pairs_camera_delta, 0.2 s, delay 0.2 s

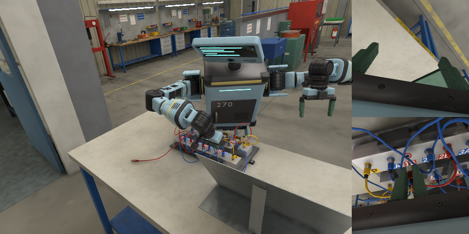R 190 138 982, 41 57 71, -75 -23 62, 11. L 647 -13 949, 8 96 27, 99 -4 -15, 110. Base. Camera 686, -10 -89 -45

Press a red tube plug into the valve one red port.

R: position x=+10 y=+2 z=-2 rotation rx=+1.4 ry=+0.3 rz=-0.9 grip=-10 | L: position x=+0 y=+0 z=+0 | base forward=+0 left=+0 turn_left=+0.0
